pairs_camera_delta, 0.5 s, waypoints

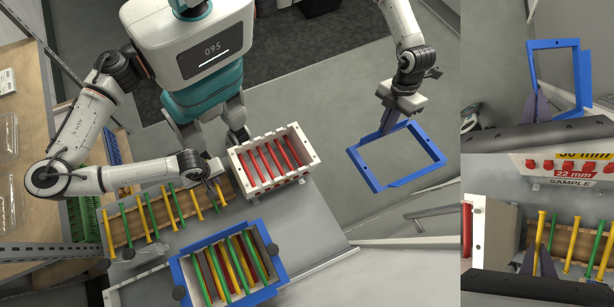R -55 105 844, 20 31 93, -90 43 5, 12. L 529 -78 797, 17 64 75, 35 67 -65, 5. Base. Camera 912, -4 -37 -93

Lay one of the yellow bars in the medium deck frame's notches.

R: position x=+42 y=-48 z=-90 rotation rx=+0.3 ry=-3.0 rz=+0.8 grip=-12 | L: position x=+0 y=+0 z=-1 rotation rx=-0.5 ry=+0.2 rz=-0.1 grip=-5 | base forward=+0 left=+0 turn_left=+0.0
